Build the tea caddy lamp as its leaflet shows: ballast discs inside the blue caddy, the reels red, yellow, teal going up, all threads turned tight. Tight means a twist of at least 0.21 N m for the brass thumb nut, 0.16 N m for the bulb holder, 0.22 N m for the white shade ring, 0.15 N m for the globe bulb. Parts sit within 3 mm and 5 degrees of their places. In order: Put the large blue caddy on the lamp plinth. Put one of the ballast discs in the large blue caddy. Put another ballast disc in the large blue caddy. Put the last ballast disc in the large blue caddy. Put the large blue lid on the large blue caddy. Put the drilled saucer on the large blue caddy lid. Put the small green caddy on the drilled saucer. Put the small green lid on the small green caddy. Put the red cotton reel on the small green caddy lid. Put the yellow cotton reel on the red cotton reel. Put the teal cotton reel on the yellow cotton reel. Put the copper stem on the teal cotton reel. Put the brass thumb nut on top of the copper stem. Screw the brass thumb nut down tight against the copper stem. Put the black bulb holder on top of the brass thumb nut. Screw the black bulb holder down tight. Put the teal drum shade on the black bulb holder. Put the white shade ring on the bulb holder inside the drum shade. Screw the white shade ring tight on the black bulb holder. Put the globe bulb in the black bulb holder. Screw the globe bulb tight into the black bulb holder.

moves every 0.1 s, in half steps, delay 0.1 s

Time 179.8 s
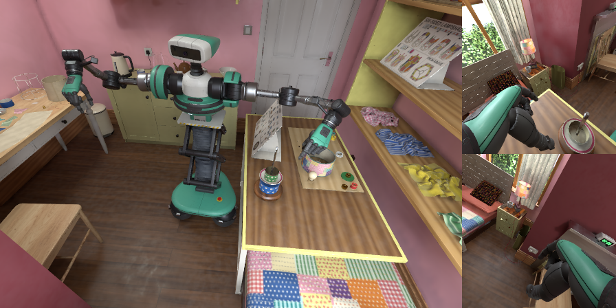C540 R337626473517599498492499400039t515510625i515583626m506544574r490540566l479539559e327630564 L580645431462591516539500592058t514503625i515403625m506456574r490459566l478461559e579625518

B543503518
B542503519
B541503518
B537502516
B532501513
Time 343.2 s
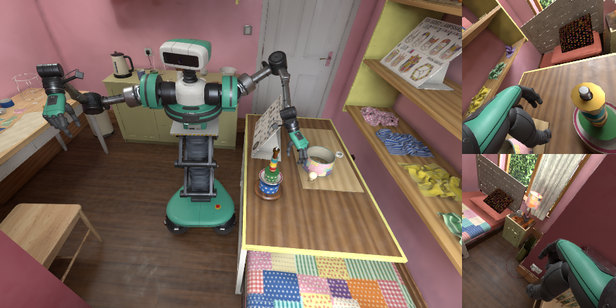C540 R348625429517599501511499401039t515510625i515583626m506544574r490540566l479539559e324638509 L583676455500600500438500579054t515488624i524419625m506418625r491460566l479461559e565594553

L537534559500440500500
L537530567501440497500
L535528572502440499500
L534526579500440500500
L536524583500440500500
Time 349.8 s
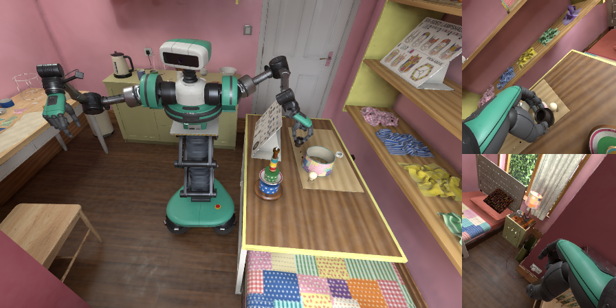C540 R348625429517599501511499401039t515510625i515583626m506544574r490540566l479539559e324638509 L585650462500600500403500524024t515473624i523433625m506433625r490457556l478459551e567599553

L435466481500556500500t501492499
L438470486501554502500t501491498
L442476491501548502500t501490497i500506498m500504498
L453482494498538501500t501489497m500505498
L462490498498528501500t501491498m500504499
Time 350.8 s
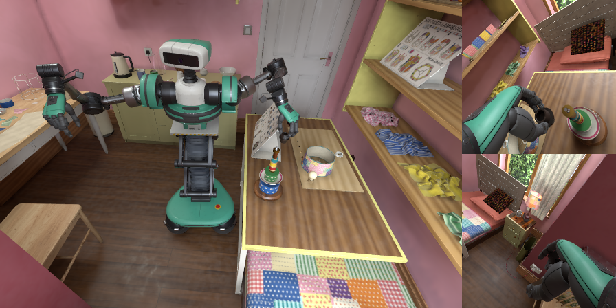C540 R348625429517599501511499401039t515510625i515583626m506544574r490540566l479539559e324638509 L565642457500600500430500572025t515473624i524434625m506433625r490457556l478459551e566603559

L499498498
L491498491
L480500481
L468500467
L462500459
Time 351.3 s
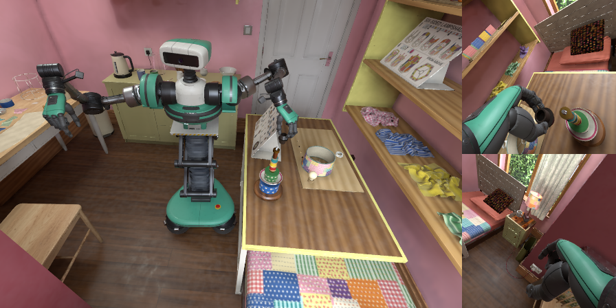C540 R348625429517599501511499401039t515510625i515583626m506544574r490540566l479539559e324638509 L563642455500600500430500572025t515473624i524434625m506433625r490457556l478459551e568603556

L466502464
L477504474
L489502488
hold
hold
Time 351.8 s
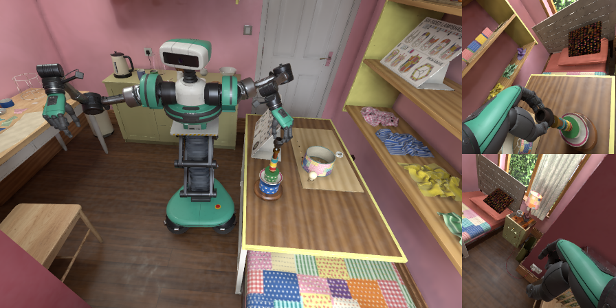C540 R349625429517599501511499401039t515510625i515583626m506544574r490540566l479539559e324638509 L557642448500600500430500571025t515473624i524434625m506433625r490457556l478459551e573605545

hold
hold
L500502500
L500504500
L500506500
L500508500
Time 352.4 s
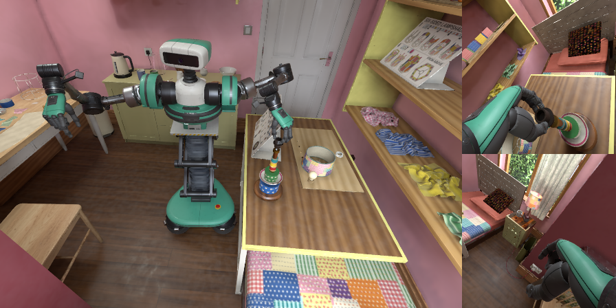C540 R348625429517599501511499401039t515510625i515583626m506544574r490540566l479539559e324638509 L557643448500600500430500572025t515473624i524434625m506433625r490457556l478459551e573605545

L500508500
L500508500
L500508500
L500498500
hold
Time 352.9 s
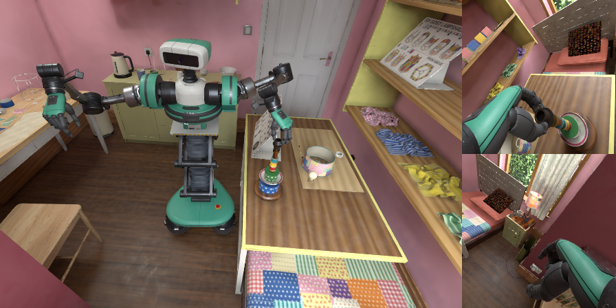C540 R348625429517599501511499401039t515510625i515583626m506544574r490540566l479539559e324638509 L557645449500600500430500571025t515474624i524434625m506433624r490457556l478459551e572605545

hold
hold
hold
L502480499
L503464501t501491497m500503499
L518466515t501489497
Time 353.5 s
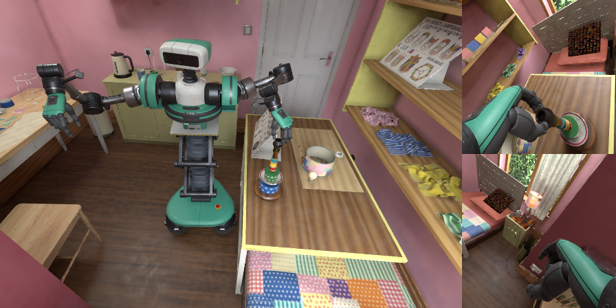C540 R349625429517599501511499401039t515510625i515583626m506544574r490540566l479539559e324638509 L557642448500600500430500572023t515473624i523435625m506434624r490457556l478459551e572605545

L532486533i500503500m500503500
L543496545t500496500
L536498540t499506503i501499502m500500502r500503510l501502509
L519500522t499506502i500498501m500498501
Lt500499500i500502500m500502500r500502507l500501506
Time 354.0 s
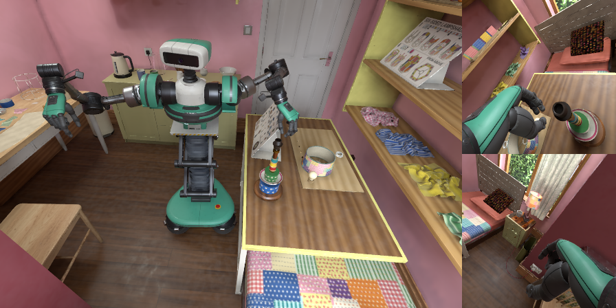C540 R348625429517599501511499401039t515510625i515583626m506544574r490540566l479539559e324638509 L564639456500600500430500572013t515466623i524438625m506437625r490459561l479460555e568603556

Lt500501500i500501499m500502500r500500503l500500502
Lt500497500i500503500m500502500r500499500
Lt500494498i500503499m500502499r500499498l500500498
Lt500504501i500497501m500498501r500500501l500501500
Lt500511501i500490500m500492500r500501501
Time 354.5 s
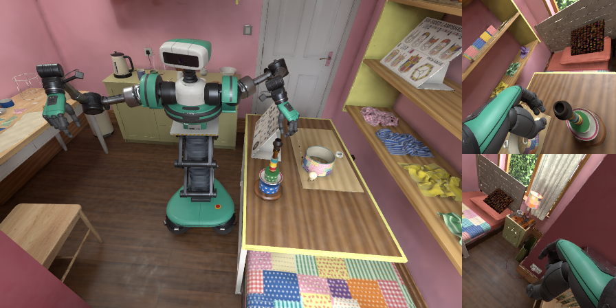C540 R348625429517599501511499401039t515510625i515583626m506544574r490540566l479539559e324638509 L564640456500600500430500572008t515463623i524441625m506439624r490459565l479461558e568603557

Lt500518502i500484501m500486501l500500501
Lt500514500i500487500m500488500
Lt500509500
hold
hold
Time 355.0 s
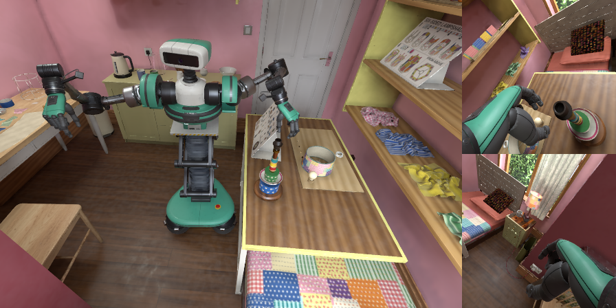C540 R348625429517599501511499401039t515510625i515583626m506544574r490540566l479539559e324638509 L564640456500600500430500572042t515482624i524424625m506424625r490460566l478461559e568603557

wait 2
L496496497500492500500
L493492492500480500500
L489492488500468500500
L484496484500458500500
L479500479500450500500
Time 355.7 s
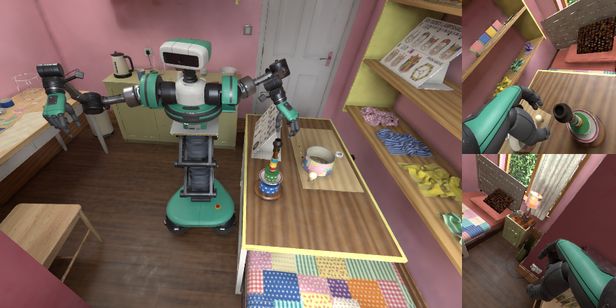C540 R348625429517599501511499401039t515510625i515583626m506544574r490540566l479539559e324638509 L563638455500600500422500563044t515483624i524424625m506424625r490460566l478461559e569602552

L479500478499444498500e510476415
L479504478499442498500e485440424
L476506477500444500500e466418430
L479520482500458500500
L488536491500476500500
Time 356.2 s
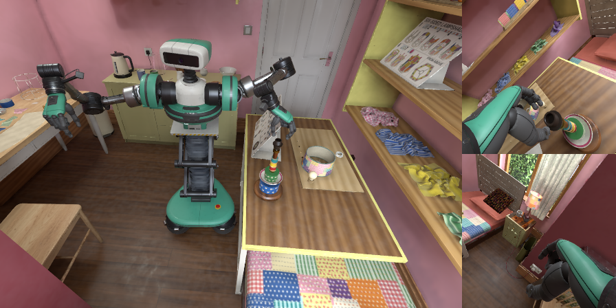C540 R349625429517599501511499401039t515510625i515583626m506544574r490540566l479539559e324638509 L558639450500600500402500520044t515483624i524424625m506424625r490460566l478461559e569592533

L499536498
hold
hold
L498498501
hold
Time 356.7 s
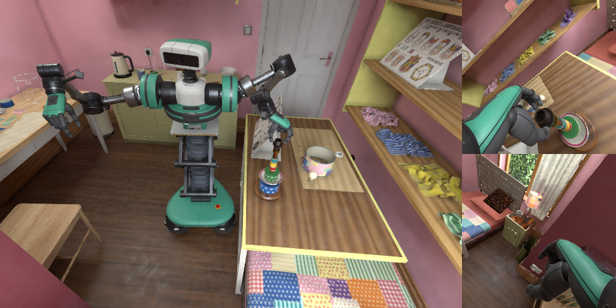C540 R349625429517599501511499401039t515510625i515583626m506544574r490540566l479539559e324638509 L557645449500600500400500510044t515483624i524424625m506424625r490460566l478461559e568590528

hold
L498500501500498500500t500498500i500501500m500501500
L498500501500490500500
L498500501500470500500t500493499i500503499m500503499r500499499l501500499e474464478
L498500501500448500500t500498500i500502500m500502500r500499500l501500500e456442462
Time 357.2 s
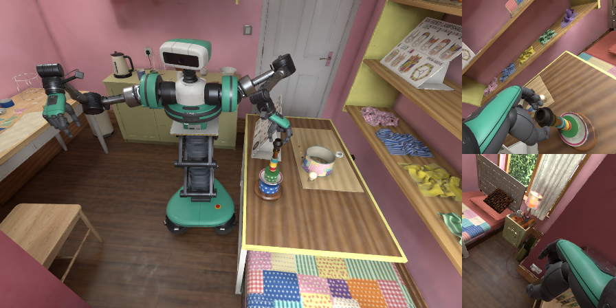C540 R349625429517599501511499401039t515510625i515583626m506544574r490540566l479539559e324638509 L557645449500600500400500507042t515482624i524424625m506425625r490460566l478461559e567589528

L498498496500432500500t500498500i500501500m500501500
L498498496500430500500t500495499i500503500m500503500r500500499l500500499
L499500498500454500500t500501500i500499500m501500500r500501500l500500501
Lt500496500i500502500m500502500r500500499l500500499
Lt500492499i500504500m500504499r500500497l500500498
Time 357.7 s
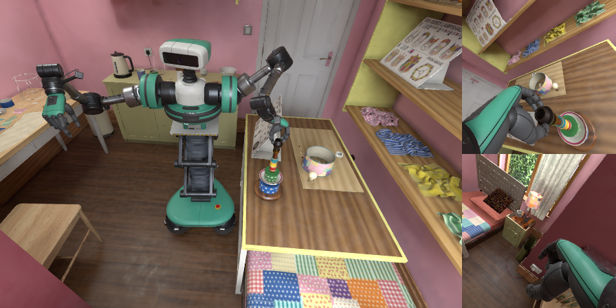C540 R348625429517599501511499401039t515510625i515583626m506544574r490540566l479539559e324638509 L556645448500600500408500460034t515476624i524427625m506428625r490460565l479461559e559579517

L501498502500500500500t501488498i499506499m500506499
Lt500504500i500500501m500499500r500500501l500500501
L500500500500502500500t500502501i500501500m500500501
L502500499500504500500t500495499i500504499m500503499r500500501l500500501
L503500501500506500500t501486497i499508498m500507498r500500497l500500498
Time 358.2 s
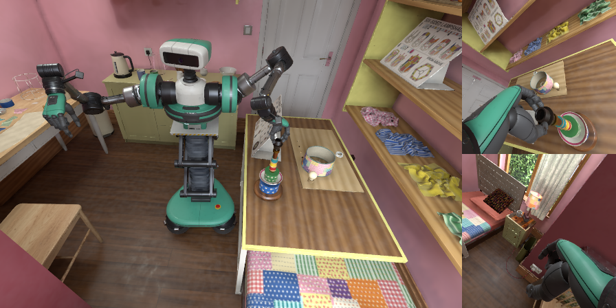C540 R348625429517599501511499401039t515510625i515583626m506544574r490540566l479539559e324638509 L556644449500600500409500459031t515474624i524428626m506429625r490460565l479461558e559579517

L501500502500508500500t501485496i499508498m500507497l501500497
L501498502500528500500t501486496m500507498r500500497
L501498502500562500500t501486496r500500497l501499498
L499498503498590501500i499507498l500499498e541544578
L500498504498604501500i499507499r500500497l500500498
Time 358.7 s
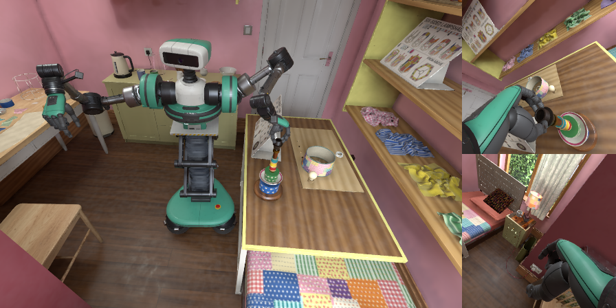C540 R348625429517599501511500401039t515510625i515583626m506544574r490540566l479539559e324638509 L557645449500600500402500480024t516471623i523431625m506432624r490460561l479461556e562582522

L502500504501610502500r500500497l500500498e539570600
L499500503502612499500
L499500503502612499500t499486496r499499498l500499498e501546605
L499500503500614500500
L500500504501614502500
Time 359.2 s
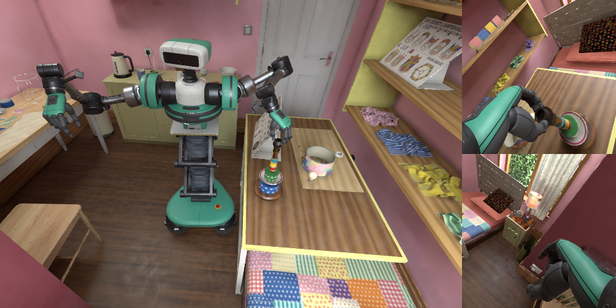C540 R349625429517599501511499401039t515510625i515583626m506544574r490540566l479539559e324638509 L556645449500600500426500567024t516471624i523431625m506432624r490460558l479460553e569597546

L500500504501614502500r500499499l500499499
L502500504501612502500
L501500502499614503500
L501500502501616502500r500498499
L501500502501618502500
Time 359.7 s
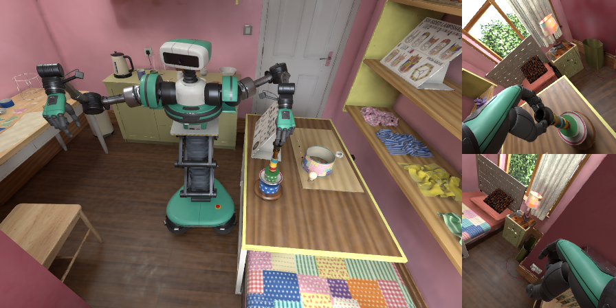C540 R349625429517599501511499401039t515510625i515583626m506544574r490540566l479539559e324638509 L557645450500600500514500599024t515470623i523431625m506431625r490458556l478458551e570610556

L501500502500618500500
L501500502500618500500
L501500502500606500500
L499500503500566500500
L499500503502524499500
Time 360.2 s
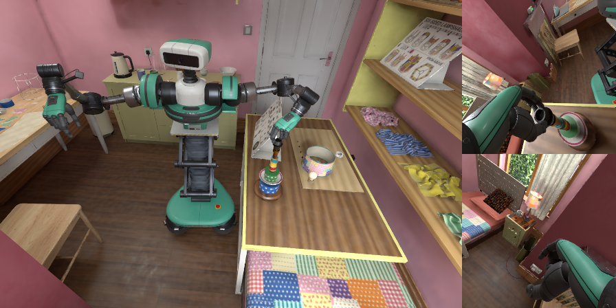C540 R349625429517599501511499401039t515510625i515583626m506544574r490540566l479539559e324638509 L557645449500600499590501543024t514470623i523432625m506431625r490457556l478458551e578621537

hold
hold
hold
L500500500502496499500t502487497i500506499m500506499
L499500498501488497500t501494499i500502500m500503500
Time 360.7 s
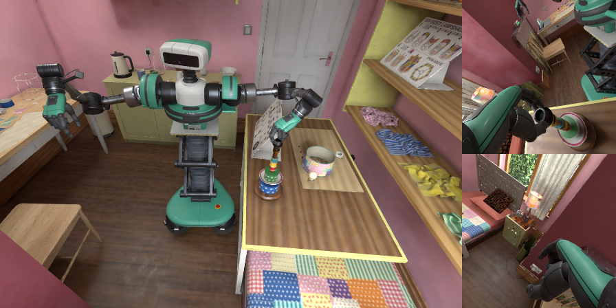C540 R349625429517599501511499401039t515510625i515583626m506544574r490540566l479539559e324638509 L557645449499600500594501533024t514471624i523432625m506431624r490457556l478458551e578622533

L497500499501452497500t500500499i500499500m500499500
L498500501499414498500t500501500
L498500501499390498500t500501500i499498500m500497500
L498500501499384498500t501501500i500497500m500498500
L498498501499382498500m500498500e468456575
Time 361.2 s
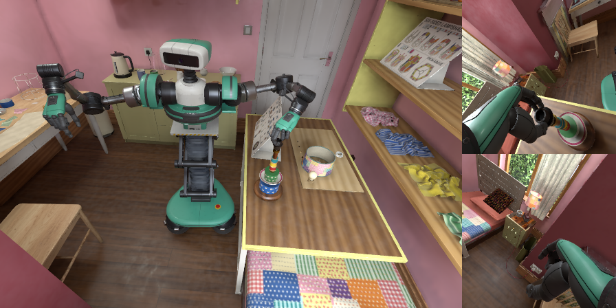C540 R349625429517599501511499401039t515510625i515583626m506544574r490540566l479539559e324638509 L557645449500600501568500573028t514473624i523431625m506430625r490457556l478458551e576617545

L498498501497382499500i500499500m500500499
L497498499496384497500t500502500m500501500r500501502l500501501
L497500499498386496500t501503500m500501500
L497498499498386496500m500500501r500502506l501502505
L499498498499384498500
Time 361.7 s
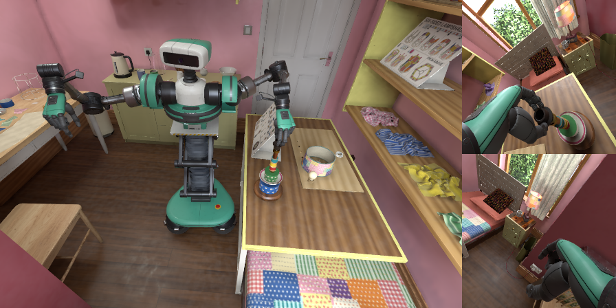C540 R348625429517599501511499401039t515510625i515583626m506544574r490540566l479539559e324638509 L556645449500600501476499597032t514476624i523429625m506428625r490458557l478459552e568604556

L500498496499386498500r500501504
L500498496499388498500
L501498497498390496500e497460390
L501500497499392498500r500500501l500500501
L499500498500390500500t500501501r500500502l500500502e445414405
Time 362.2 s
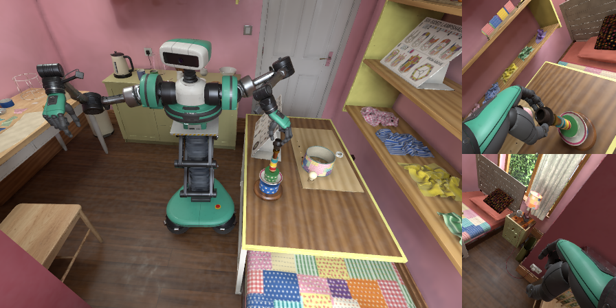C540 R349625429517599501511499401039t515510625i515583626m506544574r490540566l479539559e324638509 L557645449500600500406500534033t515477624i523429625m506429625r490459562l479461556e569593536

L499500498500388500500e432414410
L498498496499412498500i501500500r500500502l500500502
L499500498500456500500r500500502
L502498499500488500500
hold
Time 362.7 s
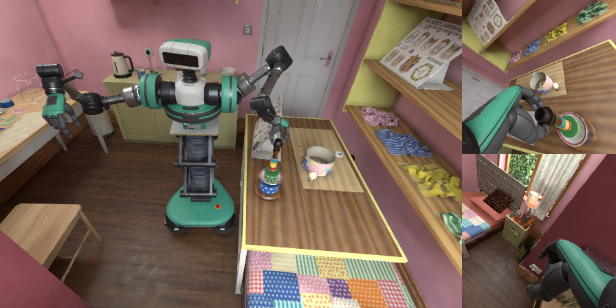C540 R348625429517599501511499401039t515510625i515583626m506544574r490540566l479539559e324638509 L556645449500600500409500459035t515478625i524428625m506428625r490459565l478461559e558579517

hold
L501500502500504500500t500496500i500504500m500504500l501500501
L500500500500506500500t500494500i500505500m500505500
L501500502501508502500t500494500i500505500m500505500
L500500500499514503500t500495500i499500500m500500499
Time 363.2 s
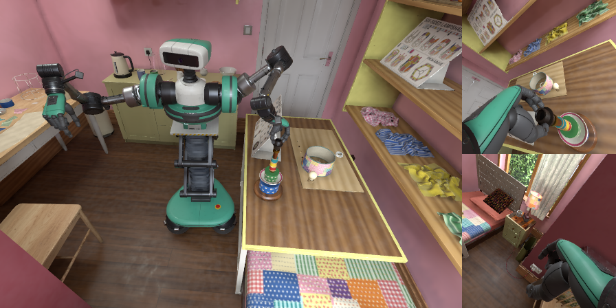C540 R348625429517599501511499401039t515510625i515583626m506544574r490540566l479539559e324638509 L557645449501600500408501461029t515475625i524431626m506431626r490459566l479461560e558579517

L498500501498544501500t500499500i499502500m500501500
L498500501500578500500t501493498i499505499m500504499l500500499
L500500504500602500500t501488496i499508498m500508498r500500497l500500497e546556587
L502500504501612502500t501484495i499510497m500510496
L499500503500614500500t500483495m500509497r500500497e531568606
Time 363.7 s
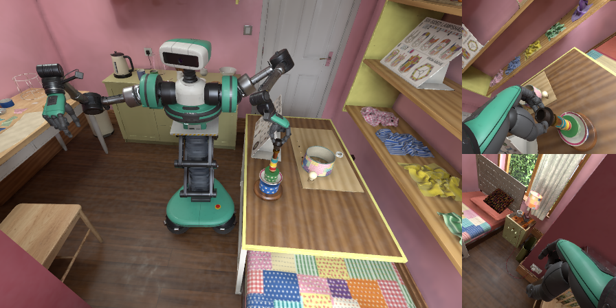C540 R348625429517599501511499401039t515510625i515583626m506544574r490540566l479539559e324638509 L557645449500600500400500506025t516472624i524432626m506432626r490459565l479461559e565585529

L498500501500612500500r500500497l501500498
L497500504500612500500l501499498
L499500503501616502500r500500497l501499498
L499500503501616502500r500500497l500500498
L501500502499612503500
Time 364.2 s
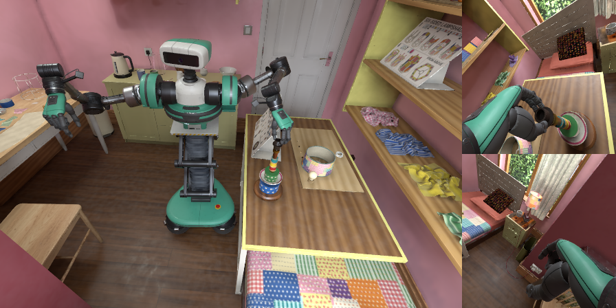C540 R349625429517599501511499401039t515510625i515583626m506544574r490540566l479539559e324638509 L556645449500600501450499587023t515471624i524433625m506432625r490459561l479460555e568600553

L501500502499612503500t501484495r500499497l500500498
L501500502499616503500
L501500502501618502500
L502500499500618500500r499499499l500499499
L502500499500618500500
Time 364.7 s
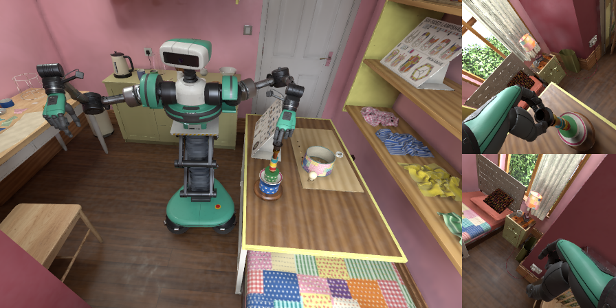C540 R349625429517599501511499401039t515510625i515583626m506544574r490540566l479539559e324638509 L557645449500600500545500589023t514471624i524433625m506432625r491459557l479460552e573614552

L502500499500614500500
L503500501500582500500r500499499l500499499
L501500502500538500500
hold
L501498502502500499500
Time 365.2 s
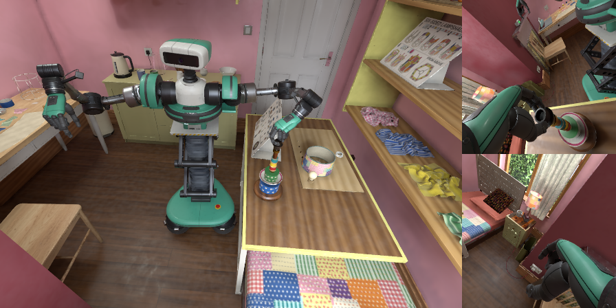C540 R349625429517599501511500401039t515510625i515583626m506544574r490540566l479539559e324638509 L557645449499600499594501533023t515472624i524433625m506433625r490457556l478458551e578622533

hold
hold
L501500502500496500500t501490497i499505499m500505498
L501500502499488498500t500498500i500501500m500501500
L500500500501454497500t500501500i500499500m500499500
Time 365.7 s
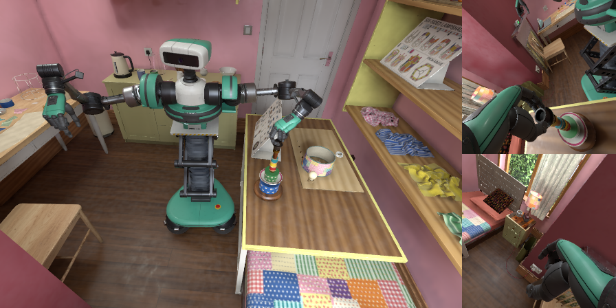C540 R348625429517599501511499401039t515510625i515583626m506544574r490540566l479539559e324638509 L557645449499600500594501533024t514472624i524433625m506433625r490457556l478458551e578622533

L498500501501416497500t500501500i500498500m500499500
L497500504500392500500t501502500i500498500m500498500
L497498504498384501500t501502500i500498500m500497500
L496498502497382499500t501503500i500497500m500497500e465452577
L496498500499382498500i500498500
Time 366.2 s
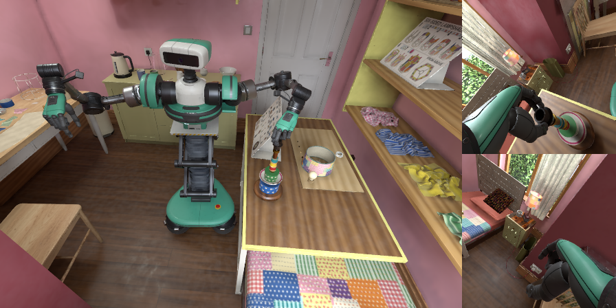C540 R349625429517599501511499401039t515510625i515583626m506544574r490540566l479539559e324638509 L557645449500600501553499585030t514475624i524430625m506429626r490457556l478458551e574614550

L497498499499384498500t500502500r500500501l500500501
L497498499497386499500t500502500r500501502l500502504
L497500499496386497500r500502506l500501503e487442473
L497500499498384496500m500501500r500501504l501502505
L500498496499384498500l500500503
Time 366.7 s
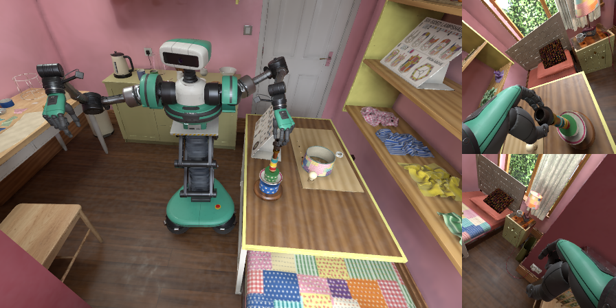C540 R348625429517599501511499401039t515510625i515583626m506544574r490540566l479539559e324638509 L556645450500600501457499590035t514478624i524428625m506427626r490458558l478460554e567599555

L500500496499384498500r500500502e504458391
L502500495499382498500l500500502e487446386
L501500497499382498500r500500502
L499498498500382500500r500500502
L499500498500388500500r500500502l501500501e452446405
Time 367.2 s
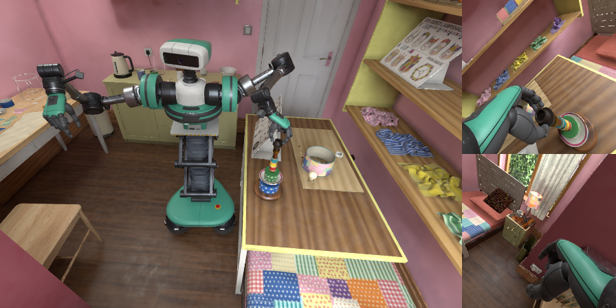C540 R349625429517599501511500401039t515510625i515583626m506544574r490540566l479539559e324638509 L557645449500600500401500512035t514478624i524428625m506428626r490459563l478460558e566587530

L499500498500424500500r500500502
L500500500500466500500
Lr500501501l500501501
Lr500501501
hold
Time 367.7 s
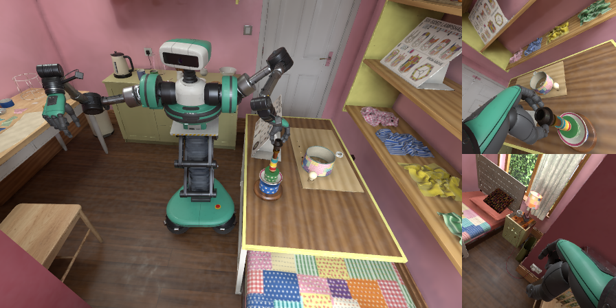C540 R348625429517599501511499401039t515510625i515583626m506544574r490540566l479539559e324638509 L557645449501600500409500459035t514478624i524428625m506428626r490459565l479460559e559580517

Lt501495500i499505500m500506500
L499500498500504500500t501490500
L500500500500508500500t500495500i500505500m500506500
L500498500501508502500t500496500i500500499m500500499
L500500500501524502500t500496499i500504499m500504498
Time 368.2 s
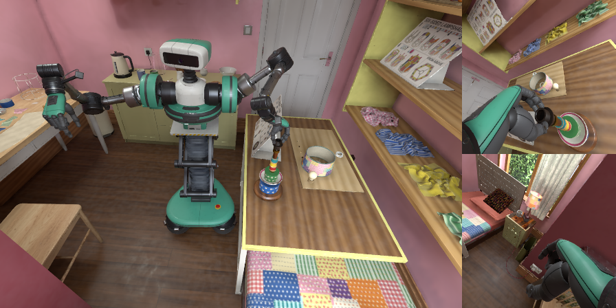C540 R349625429517599501511499401039t515510625i515583626m506544574r490540566l479539559e324638509 L557645449500600500408500461026t515472625i524431626m506432626r490460566l478461560e560580517

L500500500500558500500t501489497i499506498m500507497r500500498l501499498
L499500503500588500500t501484495i499510498m500511497r500500497
L499498503500604500500t501484495m500510497l501500497e547562590
L499498503501610502500r500500497l500500497e532558603
L499500503501612502500r500500497e515550610
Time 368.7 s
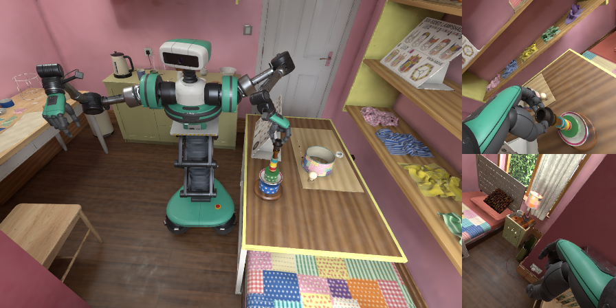C540 R348625429517599501511499401039t515510625i515583626m506544574r490540566l479539559e324638509 L557645449500600500401500513023t516472624i524433625m506433626r490460563l479460557e567588530

L499500503500612500500r500500497l500500498
L499500503500614500500r500500497l501499498
L499500503501614502500
L499500503501612502500r500499497l500499498
L501500502499612503500
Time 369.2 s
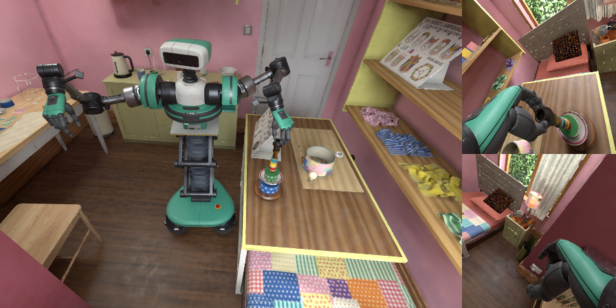C540 R349625429517599501511499401039t515510625i515583626m506544574r490540566l479539559e324638509 L557645449500600501456500590023t516471624i524433625m506433626r491460559l479460554e568601554

L501500502499614503500
L501500502501616502500r499499499l500499498
L500500500501618502500
L502500499501618502500
L503500501501618502500r500498499
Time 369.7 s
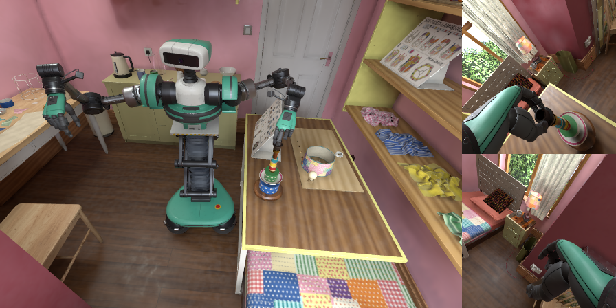C540 R349625429517599501511499401039t515510625i515583626m506544574r490540566l479539559e324638509 L557645449500600500550500587023t515472624i524433625m506433625r490459557l478458551e574615550

L503500501500608500500
L503500501500570500500t500486496i499506498m500507497
Lt500489497i499505499m500506498
Lt500487497i499506499
Lt499489497i499506499
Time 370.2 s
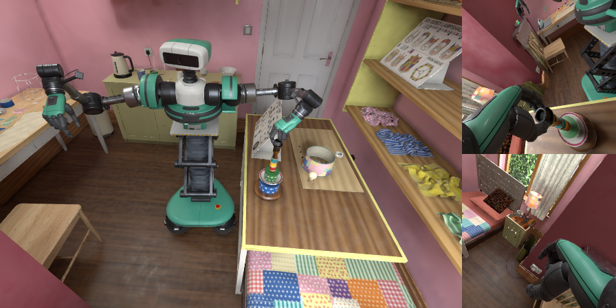C540 R348625429517599501511500401039t515510625i515583626m506544574r490540566l479539559e324638509 L557645449499600500595501533024t516472624i524433625m506433625r490457556l478458551e578622533

Lt500488497m500507498
L500500500502498499500t500494499i499503499m500504499
L500500500501494497500t501500500i500499500m500500499
L501500502499468498500t500501500m500499500
L499500503499430498500t500501500i500498500m500498500
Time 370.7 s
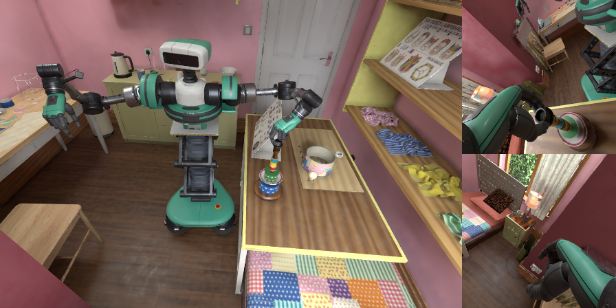C540 R348625429517599501511499401039t515510625i515583626m506544574r490540566l479539559e324638509 L557645449500600500594500534025t515473624i524433625m506432626r490457556l478458551e578622533

L497500504500400500500t500502500i500498500m500498500
L497498504500386500500t500503500i500497500m500497500
L496498502497382499500t501503500m500497500
L497498499497382499500i500499500
L497498499497384499500t500502500r500501502l500501501
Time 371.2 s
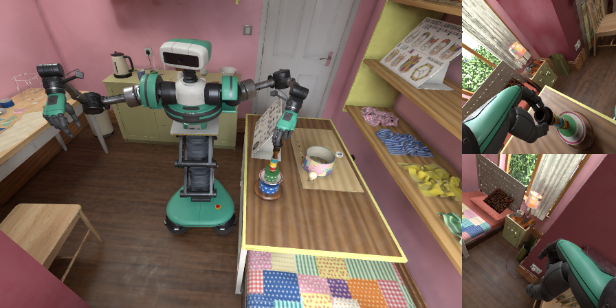C540 R349625429517599501511499401039t515510625i515583626m506544574r490540566l479539559e324638509 L557645449500600501542499591032t515476624i524428626m506428626r490457556l478458551e573613552

L497498499499386498500m500501500r500502506l501502505
L496498497498386496500r500501504l500501504e469416485
L496500497498386496500r500503504l500501503
L498500496496384497500r500502504l500500502
L499500498497382499500e487434407
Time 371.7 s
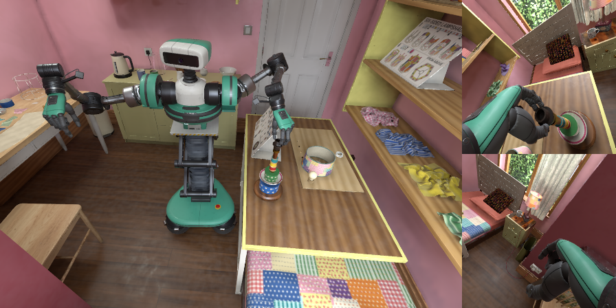C540 R348625429517599501511499401039t515510625i515583626m506544574r490540566l479539559e324638509 L556645449500600501447499585034t515478624i524428625m506428626r490459561l478460555e565594553

L501498497497382499500l500500502
L501498497500382500500r500500502l500500502e464432385
L500500496500384500500r500499501e468454383
L498500496500384500500r500499501l501500502e470472391
L499500498500408500500r500499501
